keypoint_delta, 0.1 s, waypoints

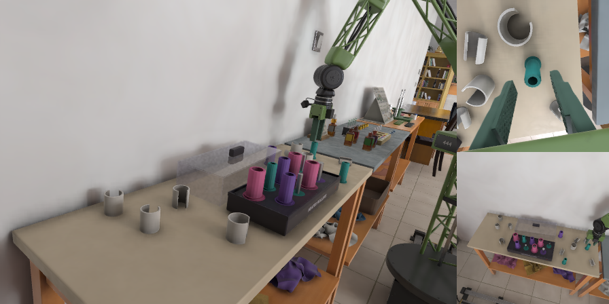R 373 256 1141, 0 100 0, 60 0 80, 47. Base. Camera 332, 3 29 96, 99 -11 0

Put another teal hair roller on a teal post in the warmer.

R500516500504499507494499492 B500500500
